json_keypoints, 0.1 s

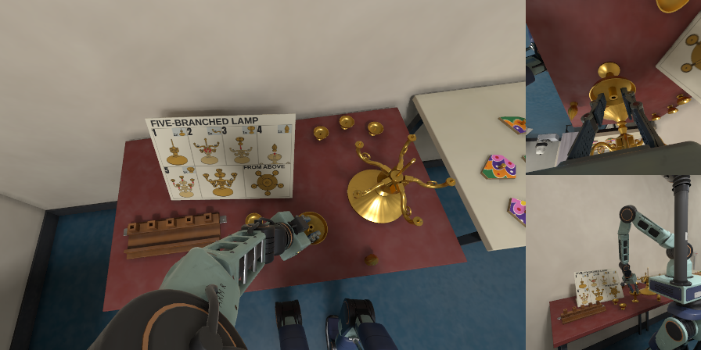R 379 74 95, 28 -49 -83, 87 50 0, 36. Base. Camera 214 183 814, 43 3 -90, -2 -100 -4
{"arm": {"points": [345.0, 132.8, 193.9, 354.5, 60.0, 95.0, 402.8, 88.0, 94.7]}, "base": [0.0, 0.0, 0.000]}

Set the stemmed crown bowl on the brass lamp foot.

{"arm": {"points": [344.9, 132.5, 193.9, 369.9, 68.8, 94.8, 387.2, 78.9, 94.7]}}
